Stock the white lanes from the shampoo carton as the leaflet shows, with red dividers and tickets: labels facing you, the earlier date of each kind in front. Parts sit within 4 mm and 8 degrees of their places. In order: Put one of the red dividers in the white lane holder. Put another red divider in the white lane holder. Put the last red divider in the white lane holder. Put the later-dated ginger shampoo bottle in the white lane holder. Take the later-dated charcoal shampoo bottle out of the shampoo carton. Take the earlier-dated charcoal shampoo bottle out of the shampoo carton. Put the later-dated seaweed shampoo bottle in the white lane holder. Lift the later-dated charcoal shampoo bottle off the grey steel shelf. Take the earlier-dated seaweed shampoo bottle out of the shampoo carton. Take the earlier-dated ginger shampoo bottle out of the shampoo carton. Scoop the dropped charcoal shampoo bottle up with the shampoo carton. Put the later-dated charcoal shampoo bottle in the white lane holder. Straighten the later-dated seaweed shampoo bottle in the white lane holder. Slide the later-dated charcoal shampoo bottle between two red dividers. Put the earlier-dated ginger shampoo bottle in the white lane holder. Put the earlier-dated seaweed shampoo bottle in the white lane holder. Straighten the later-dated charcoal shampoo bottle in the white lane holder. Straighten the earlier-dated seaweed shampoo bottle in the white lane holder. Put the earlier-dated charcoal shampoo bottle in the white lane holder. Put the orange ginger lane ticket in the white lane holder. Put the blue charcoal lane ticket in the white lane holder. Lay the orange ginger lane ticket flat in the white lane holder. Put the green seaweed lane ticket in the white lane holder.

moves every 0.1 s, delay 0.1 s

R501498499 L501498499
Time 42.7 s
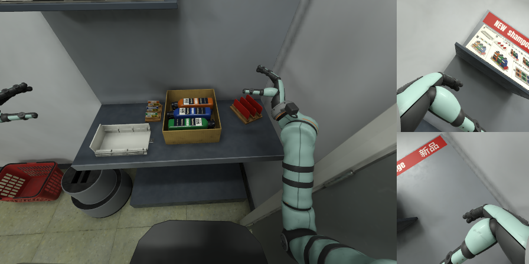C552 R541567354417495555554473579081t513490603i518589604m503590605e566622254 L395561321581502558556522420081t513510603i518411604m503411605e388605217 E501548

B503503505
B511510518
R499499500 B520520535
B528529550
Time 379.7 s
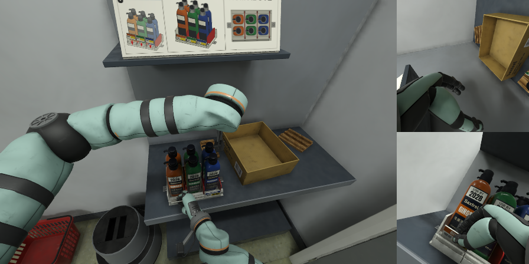C542 R484641312453577544484444581000t513532604i518543605m504543605e572628238 L516567348463561571412502453063t513498605i517422605m503423605e439548298 E489538

R499493497496501499500t501510497
R498494497494501499500
R497494497493501499500
R497495497492501499500
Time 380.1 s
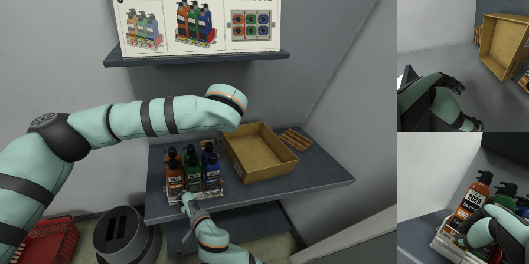C542 R483638311454580539485449585000t513533604i517543605m503542605e571629238 L516567348463561571412502453063t513498605i517422605m503423605e439548298 E489538

R498496497
R499498498498500500500
R500499499
hold
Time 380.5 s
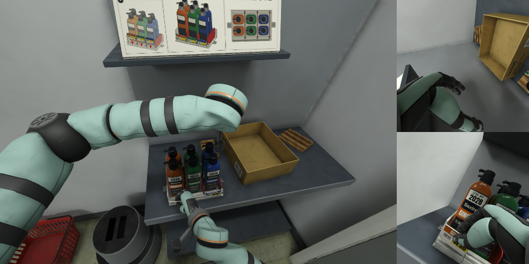C542 R483638310455582534485455588000t513533604i517543605m503542606e569629238 L516567348464561571412502453063t513498605i517422605m503423605e439548298 E489538

R500499500501500500500
R499500501505498499500
R498502502508496498500
R498504503506496499500
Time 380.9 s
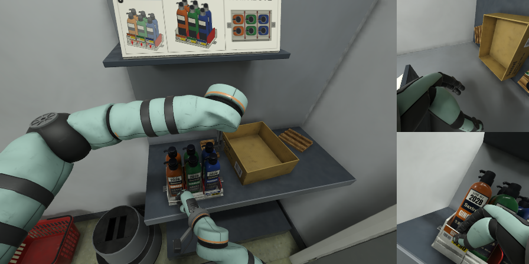C542 R483638311455581537483451586000t513533604i517543605m503542606e570629239 L516567348464561571412502453063t513498605i517422605m503423605e439548298 E489538

R499505502503497499500e507499509
R500506501500499499500e504499507
R499506501
R499505501501503502500
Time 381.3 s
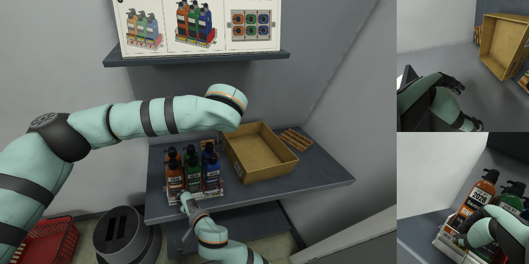C542 R482641312455581539479449583000t513533604i517543605m503542606e572629242 L516567348463561571412502453063t513498605i517422605m503423605e439548298 E489538

R499503502504506505500
R499501502506508506500t500510497i500493497
R499501502508509506500e486501484
R499503502509509505500e489501492
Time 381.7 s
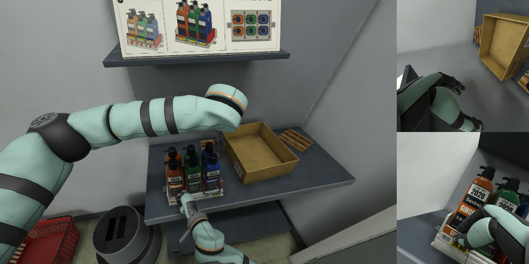C542 R482643314454575548491442581000t513533604i518544605m503542606e568629236 L516567348463561571412502453063t513498605i517422605m503423605e439548298 E489538

R498503502509509505500e491501497
R498503502508508504500e493501502
R498501502507507503500
R499501501505504502500
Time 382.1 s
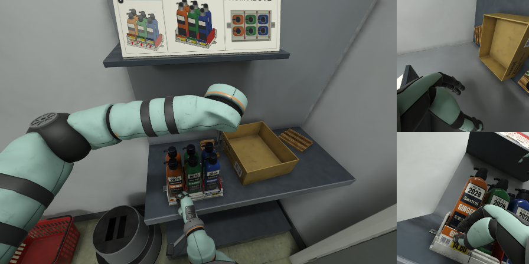C542 R482644315456565562505433574000t513533604i518546606m503543606e565629234 L516567348463561571412502453063t513498605i517422605m503423605e439548298 E489538

hold
hold
hold
R500499501t500504498i499495498m500497498
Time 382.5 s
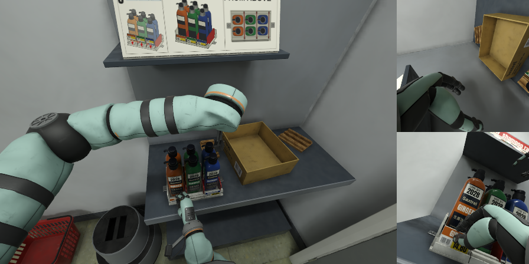C542 R482644316456562565507431572000t513533604i518546606m503544607e563629234 L516567349463561571412502453063t513498605i517422605m503423605e439548298 E489538

R500499499t499500500i500499500m500499500
R500498499t500499500i500501500m500501500
R500498499t500498500i500502500m500502500
Rt500497500i500502499m500502499
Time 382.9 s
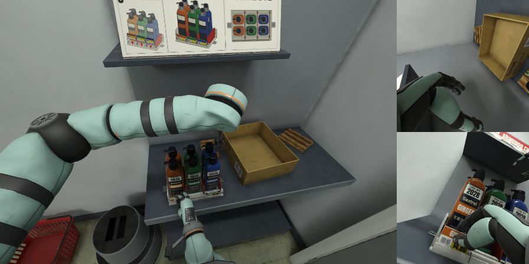C542 R482644315456562565507431572002t512532604i518548607m503545607e564629233 L516567348464561571412502453063t513498605i517422605m503423605e439548298 E489538

Rt500497500i500503499m500503499
Rt500493500i500505499m500508499
Ri500503500m501506499
Rt500497500
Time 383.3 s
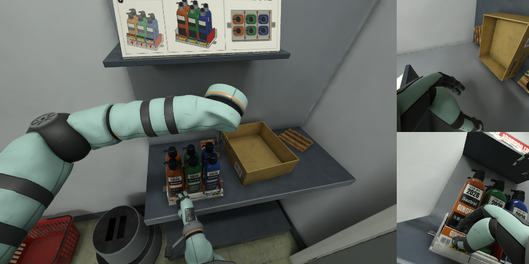C542 R482644315456562565507430572011t512527604i518552605m503550606e564629233 L516567348464561571412502453063t513498605i517422605m503423605e439548298 E489538

R500497499t500501500i499500500m501500500
R501492497i499499500
R503486495m500499500
R509483493500497499500
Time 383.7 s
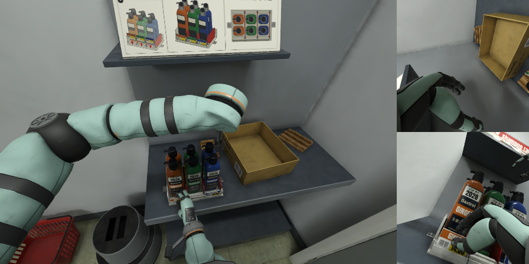C542 R482642314456562565507431572013t512527604i518552606m504552606e564629232 L516567348464561571412502453063t513498605i517422605m503423605e439548298 E489538

R517483493500494497500t500497501i500503500m500503500
R531486494499493495500e540493502
R545489496498494495500t500497500e553487504
R552491500495497496500e553482503
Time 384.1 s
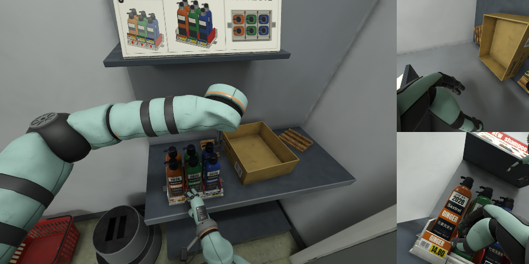C542 R493635312454566560497432573017t512525605i518554606m504554605e575627231 L516567348464561571412502453063t513498605i517422605m503423605e440548298 E489538

R553492506491501497500e547480503
R550492513488505498500e537482507
R545493518486508499500e527485511
R537493523485511500500e516491517
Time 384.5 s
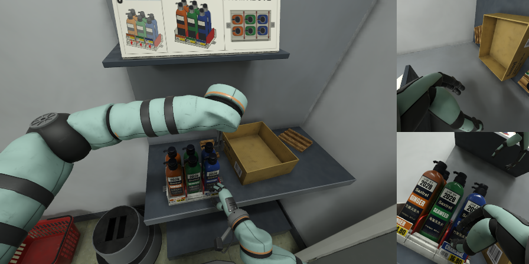C542 R516633315458576550497444583019t512524604i518555606m504555606e596619234 L516567348463561571412502453063t513498605i517422605m503423605e439548298 E489538

R530492527484512502500
R523492530482511503500
R518493532482510503500
R512493536481510504500e490502543
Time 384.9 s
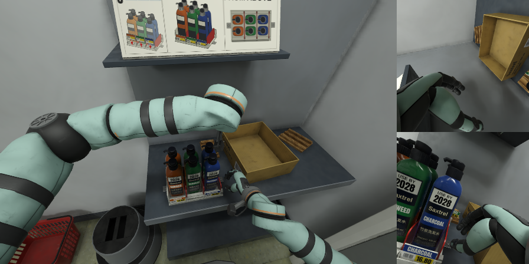C542 R529630328462586535513467594019t512523604i518555606m504555606e600616243 L516567348463561571412502453063t513498605i517422605m503423605e439548298 E489538

R507493540480508505500
R501494545479505504500
R495494550479501504500
R488496552481496502500
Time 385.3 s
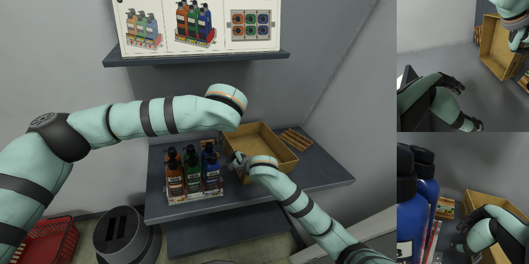C542 R531629346459590511523498597019t512523604i518555606m504555606e594616265 L516567348463561571412502453063t513498605i517422605m503423605e439548298 E489538

R483499551483491498500
R479503547486485494500
R478506542490480491500
R479509532494477488500
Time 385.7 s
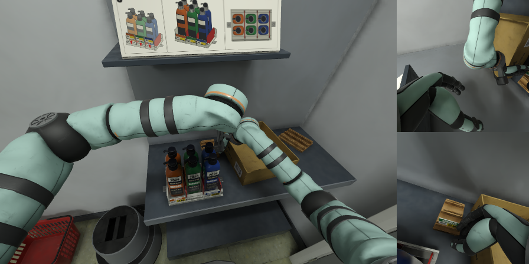C542 R524630367464592481506522597019t512523604i518555606m504555606e583605291 L516567348463561571412502453063t513498605i517422605m503423605e439548297 E489538

R483511521497477487500
R488510511500481489500
R493507504502486492500
R497503500502493495500
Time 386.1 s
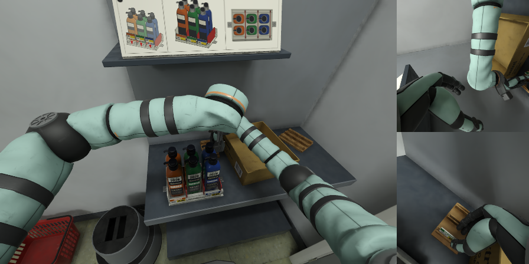C542 R519635375488594469480528594019t512523604i518555606m504555606e570595304 L516567348463561571412502453063t513498605i517422605m503423605e440547297 E489538

R499500499501498498500
hold
hold
R499506497500500500500
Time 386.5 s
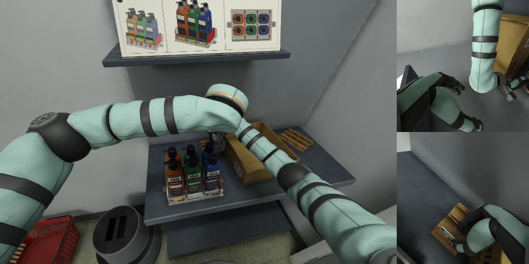C542 R518635376492595470477528593019t512523604i518555606m504555606e568594306 L516567348463561571412502453063t513498605i517422605m503423605e439547297 E489538

R498512496t500503500i500496500m500497500
R498513497t500505500i500494500m500494500
R499510497i500494500
R499505498t500504500i500494499m500494499
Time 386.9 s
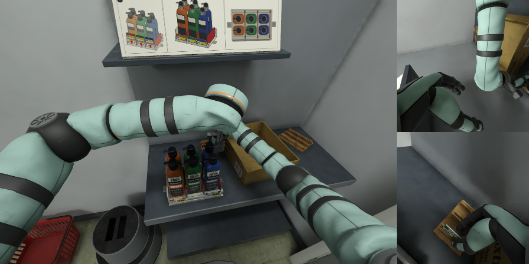C542 R518641375492595470477528593012t512527604i518551606m504551606e567596304 L516567348463561571412502453063t513498605i517422605m503423605e439548297 E489538

Rt500504500i500494499m500494499
Rt500504500i500494500m500495500
Rt500504500m500496500
Rt500504500i500496500m500496500
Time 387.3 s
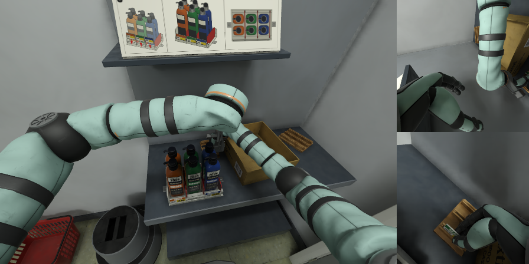C542 R518642375492595470477528593002t512531605i518545606m504545605e567596304 L516567348463561571412502453063t513498605i517422605m503423605e439547297 E489538

Rt501503499i500497499m500500499
Rt501507497i500495497m500499498
Rt501511496i499493497m500498498
Rt501512496i499495497
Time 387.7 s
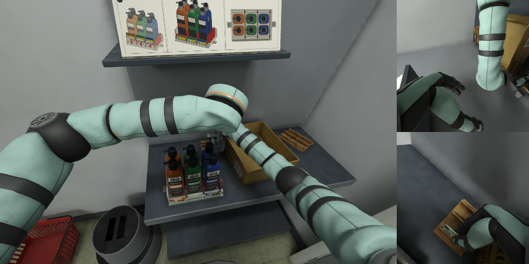C542 R518642375492595470477528593000t513531604i518542605m504544604e567596304 L516567348463561571412502453063t513498605i517422605m503423605e439548297 E489538

R500497498t501513496i499495498m500497500
R500491498
R500483498500500501500
R503477495499499504500
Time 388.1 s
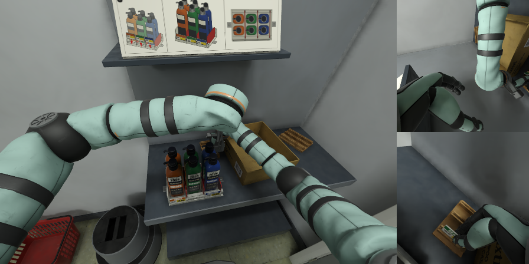C542 R518640375492595470477528593000t512531605i517541605m504543605e567596304 L516567348463561571412502453063t513498605i517422605m503423605e439548297 E489538

R507474489498498507500
R515472477497498510500
R522470467497499512500t502511496m500496498
R524474459498500511500
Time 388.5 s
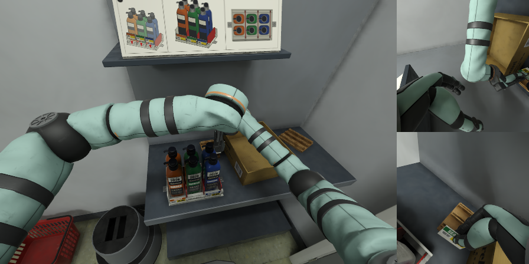C542 R523628368481592467472527592000t512532604i517541605m504543605e576597302 L516567348464561571412502453063t513498605i517422605m503423605e440547297 E489538

R524482454498501510500
R521491450498502508500
R516498447498503505500e532512460
R509507446500504502500e524515456
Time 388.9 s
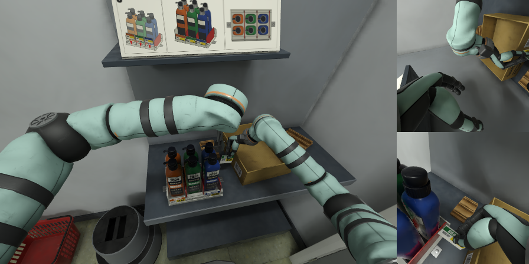C542 R532622348468589467471524593000t512532604i517541605m503543605e594601288 L516567348464561571412502453063t513498605i517422605m503423605e439548297 E489538

R502515446503505499500e517517454
R493520450506505497500e507520457
R483522455508505495500e495524461
R475519463511504494500
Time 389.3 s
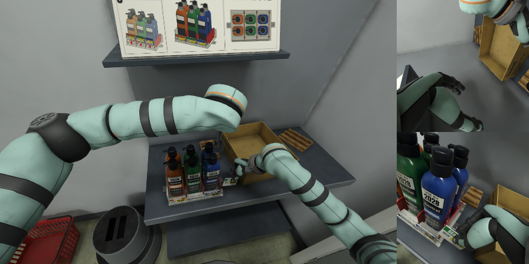C542 R531630326467592476479518596000t512532604i517541605m503543605e602609268 L516567348463561571412502453063t513498605i517422605m503423605e439548298 E489538

R470515471514503495500
R468511477515503495500
R467507482517502495500
R467503487518501496500
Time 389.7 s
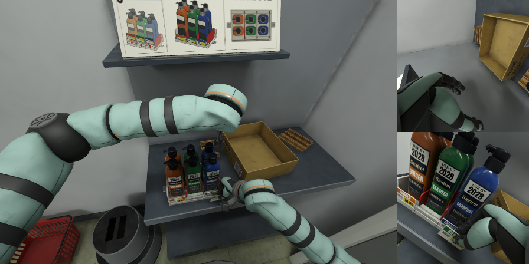C542 R519637315474597498485498599000t512532604i517541605m503543605e593620254 L516567348463561571412502453063t513498605i517422605m503423605e439548298 E489538

R467500491519500498500
R468499494520500498500i500496498m500496497
R470498496521500499500e487505499
R478498499519499500500
